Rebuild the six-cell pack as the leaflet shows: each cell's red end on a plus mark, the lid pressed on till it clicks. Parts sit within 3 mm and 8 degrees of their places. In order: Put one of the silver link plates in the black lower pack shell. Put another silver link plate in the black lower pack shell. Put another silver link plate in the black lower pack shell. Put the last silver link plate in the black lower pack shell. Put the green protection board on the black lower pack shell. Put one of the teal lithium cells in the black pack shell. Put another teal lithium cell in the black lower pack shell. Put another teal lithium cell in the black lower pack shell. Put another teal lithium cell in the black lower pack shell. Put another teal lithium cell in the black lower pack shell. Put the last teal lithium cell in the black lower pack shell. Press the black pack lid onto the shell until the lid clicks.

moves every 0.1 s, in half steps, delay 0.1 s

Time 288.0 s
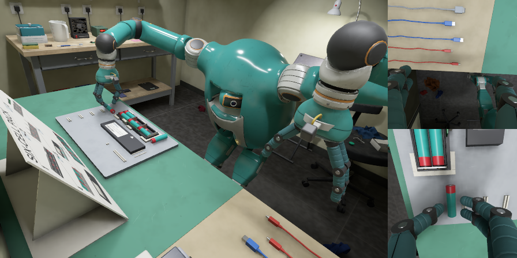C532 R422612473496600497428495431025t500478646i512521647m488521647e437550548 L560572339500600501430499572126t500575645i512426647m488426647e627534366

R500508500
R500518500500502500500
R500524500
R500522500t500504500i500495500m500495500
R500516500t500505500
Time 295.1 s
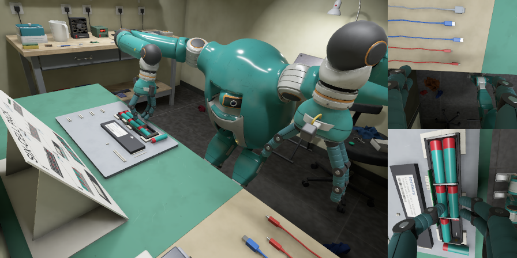C532 R460612450484598486573522564022t500480646i512519647m488519647e430559522 L560572339500600501430499572126t500575645i512426647m488426647e627534366

R530490463502564501500
R537496455500576503500e511494395
R539500452500584503500e521462396
R541500451499588504500e528454399
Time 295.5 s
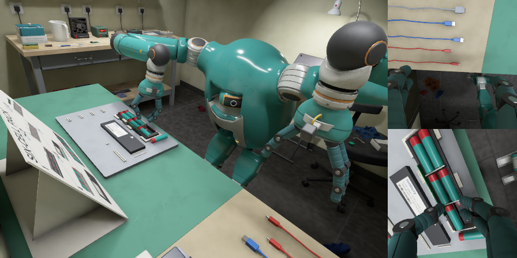C532 R466609443478597494593523528022t500480646i512520647m488519647e431559503 L560572339500600501430500572126t500575645i512426647m488426647e627533366

R542502452500588503500e535456407
R541500451500590503500e538472412
R538500454500586503500e539476424 Le500502500
R533500460500574503500e536472444
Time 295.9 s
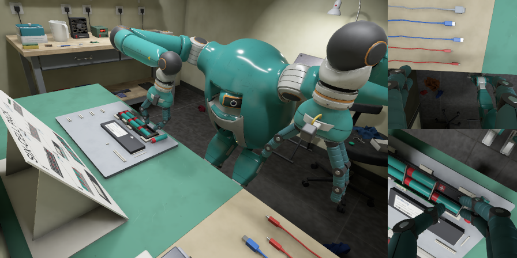C532 R474609432477597510590525465022t500480646i512520647m488519647e439550482 L560572339500600501431500572126t500575645i512426647m488426647e627534365

R524498468499558502500
R516512480500538500500
R509518489500522500500
R504514495
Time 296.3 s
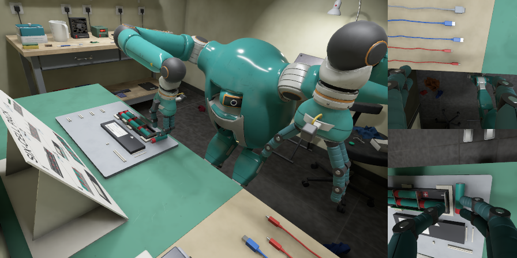C532 R480610425482596520566527430022t500480646i512520647m488519647e445547472 L560572339500600501430499572126t500575645i512426647m488426647e628533366

R501510498500502500500
hold
hold
hold
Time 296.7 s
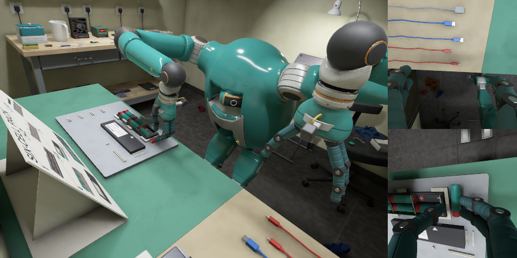C532 R481612425482596521562527427022t500480646i512520647m488519647e445549471 L560572339500600501430499572126t500575645i512426647m488426647e628533366

R501508498498500499500
R504516498
R503522500
R500522500t500505500i500495500m500494500
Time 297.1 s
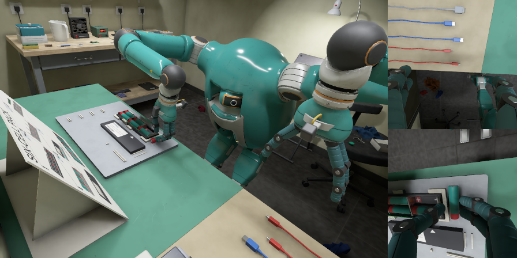C532 R481615425483596520563526427022t500480646i512520647m488519647e445550471 L560572339500600501430499572126t500575645i512426647m488426647e628533366

R500516500t500506500i500494500
R500510500i500494500m500494500
R500506500t500506499i500494499m500493499
Rt500502499i500498499m500498499
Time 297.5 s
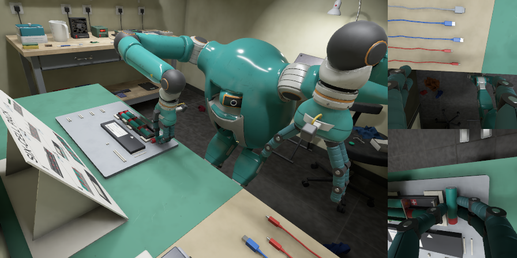C532 R481618425483596520563526427013t500484646i512515647m488514647e445552470 L560572339500600501430499572126t500575645i512426647m488426647e628533366

Rt500505498i500497498m500496498
Rt500508497i500495498m500494498
Rt500511496i500493498m500493497
R500502500i500494498
R500500500
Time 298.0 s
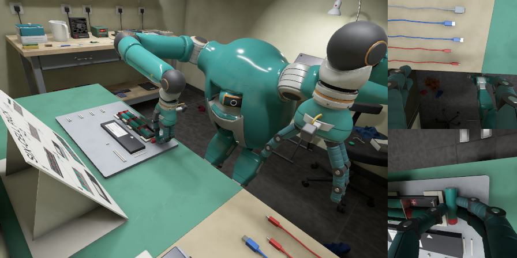C532 R481618425483596520563526427011t500485646i512513646m488513647e445552470 L560572339500600501430499572126t500575645i512426647m488426647e628533366

R500492500t500510496
R500480500498502499500
R497466503497512497500
R492460509494524495500
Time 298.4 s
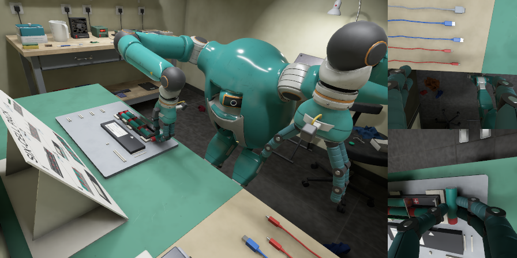C532 R481615425484597520562525425011t500485645i512514647m488513647e445551471 L560572339500600501430499572126t500575645i512426647m488426647e628533366

R486472514488542493500e475480547
R482484519480560489500
R481494523476572491500
R481498526474578494500
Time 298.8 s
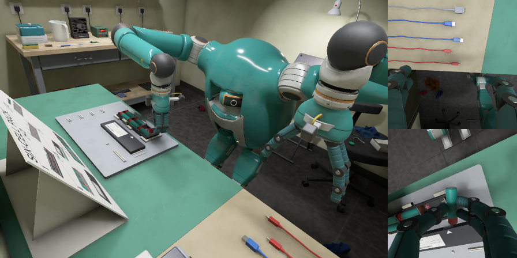C532 R478610428496599512532513406011t500485645i512514647m488513647e440548480 L560572339500600501430499572126t500575645i512426647m488426647e628533366

R481500526471580497500
R480500528470582502500e476490576
R483500527471582507500e486484564
R484500526474580510500e493486546
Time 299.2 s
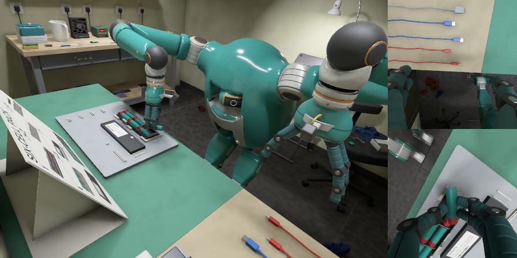C532 R474610433497600492473491404011t500485645i512514647m488513647e434547497 L560572339500600501430499572126t500575645i512426647m488426647e628533366

R488500521478570511500
R489502517484554510500
R492504509491536508500
R496508507496520505500
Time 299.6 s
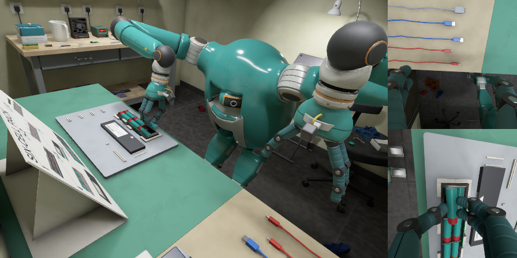C532 R471610437483597481435474429011t500485645i512514647m488513647e433545504 L560572339500600501430499572126t500575645i512426647m488426647e627534366

R500508503499508502500
R500506500
R500504500
R500502500500500500500
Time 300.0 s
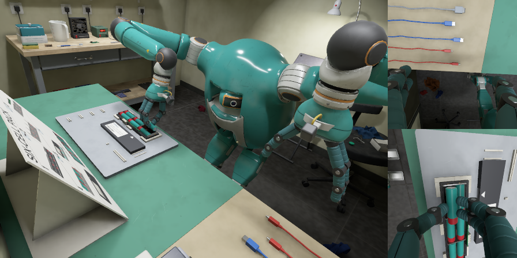C532 R471612438480596481431473433011t500485645i512514647m488513647e433546503 L560572339500600501430499572126t500575645i512426647m488426647e627534366

hold
hold
R500500500500502500500
R499504502
R499506502500502500500
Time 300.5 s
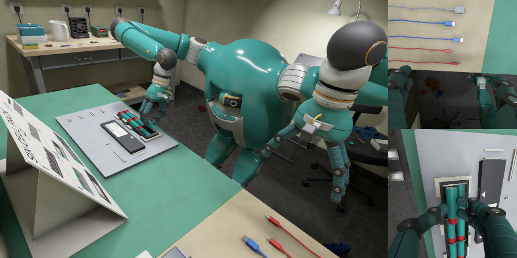C532 R471612438480596481430473434011t500485645i512514647m488513647e433546503 L560572339500600501430499572126t500575645i512426647m488426647e627534366

R499506502
R500506500
R501508498
R501508498
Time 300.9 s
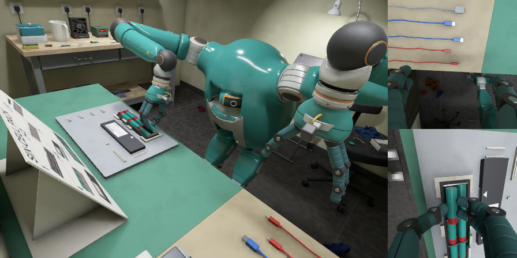C532 R471613438480596482430473434011t500485645i512514647m488513647e433547503 L560572339500600501430499572126t500575645i512426647m488426647e627534366

R500508500
R502508501
R502508501
R500508500
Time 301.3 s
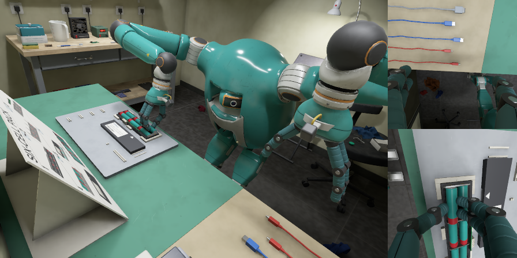C532 R471615438480596482430473434011t500485645i512514647m488513647e433548502 L560572339500600501430499572126t500575645i512426647m488426647e627534366

R500508500
R500500500t500507497i500495498m500494498
Rt500505499i500496499m500495499
hold
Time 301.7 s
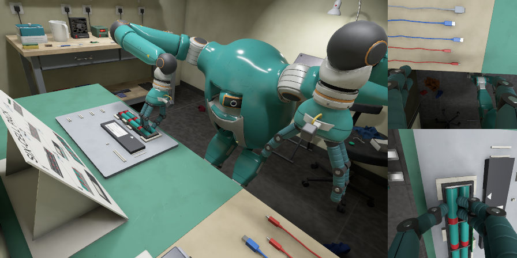C532 R471616438480596482430473434011t500486645i512514647m488514647e432548502 L560572339500600501430499572126t500575645i512426647m488426647e627534366

hold
hold
hold
hold
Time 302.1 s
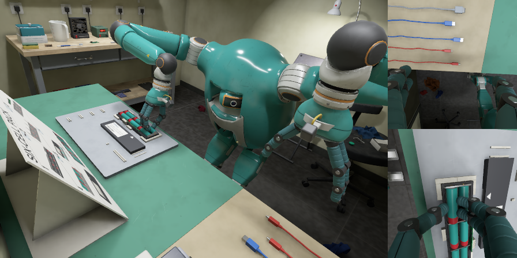C532 R471616438480596482430473434011t500486646i512514647m488514647e432548502 L560572339500600501430499572126t500575645i512426647m488426647e627534366

R500500500t500504498m500496498
Rt500502499i500498499m500498499
R498498499t500499500i500501500m500501500
Rt500498500i500502500m500502500
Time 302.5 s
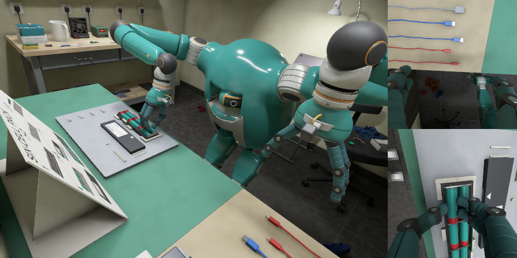C532 R471616438480596482430473434012t500485646i512514647m488514647e432548502 L560572339500600501430499572126t500575645i512426647m488426647e627534366

R500490500t500497500i500504500m500504500
R500484500t500495500i500505500m500505500
R500486500
Ri500502500
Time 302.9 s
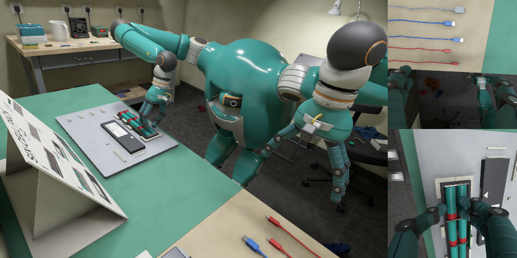C532 R471613438480596482430473434019t500481646i512518647m488518647e433547503 L560572339500600501430499572126t500575645i512426647m488426647e627534366

hold
hold
R484490492503502497500t500496500i500503500m500503500
R463480482508500494500t500488500i500512500m500512500
R436482471514500486500t500480500i500520500m500520500
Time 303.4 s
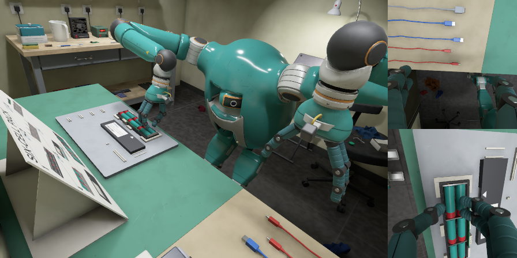C532 R470612437480596482429474434023t500479646i512520647m488520647e433547503 L560572339500600501430499572126t500575645i512426647m488426647e627534366

R416492460518500481500t500482500i500519500m500519500
R414498460518500481500m500512499
R427500466515500484500
R449508477510500490500
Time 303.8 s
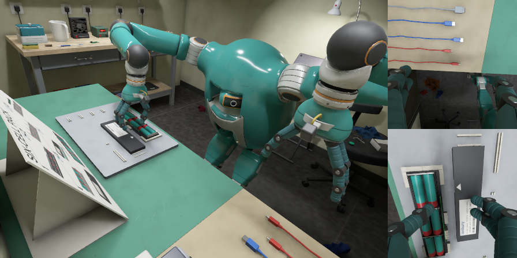C532 R454610430493600494427491432062t500460646i512539647m488539647e432548503 L560572339500600501430500572126t500575645i512426647m488426647e627534366

R470516486505500494500m500501500
R488516493e501504493
R497510497e501494498
Re501494498
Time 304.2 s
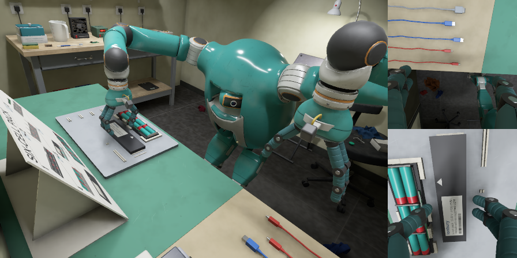C532 R446612427499600500427499432065t500458646i512541647m488541647e433550500 L560572339500600501430500572126t500575645i512426647m488426647e627534366

hold
hold
hold
R500510500500498500500
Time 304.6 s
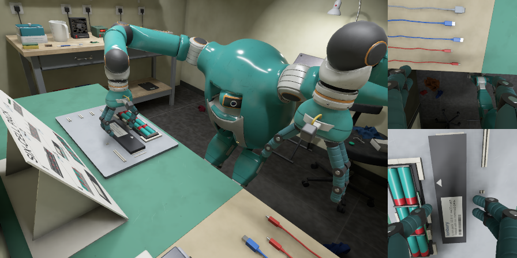C532 R446613427499600499427499432065t500458646i512541647m488541647e433549500 L560572339500600501430499572126t500575645i512426647m488426647e627534366

R500518500
R500524500
R500522500t500504500i500496500m500496500
R500518500t500505500i500495500m500495500
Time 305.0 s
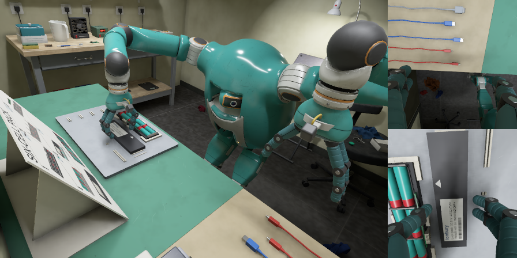C532 R446616427499600499428498431065t500458646i512541647m488541647e433551499 L560572339500600501430499572126t500575645i512426647m488426647e627534366

R500512500m500495500
R500506500t500505500i500495500m500495500
Rt500505500i500495500m500495500
Rt500500499i500495500m500495500
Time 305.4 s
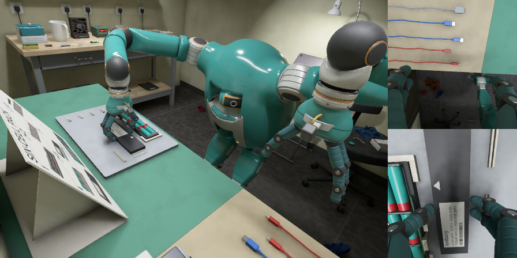C532 R446618427499600500428499431056t500463646i512536647m488536647e432552499 L560572339500600501430499572126t500575645i512426647m488426647e627534366

Rt500501500i500499500m500499500
Rt500507499i500496499m500496499
Rt500514498i500493499m500493499
Rt500516497i500490498m500490498
Rt500514497
R500498500t500515497i500488498m500488498
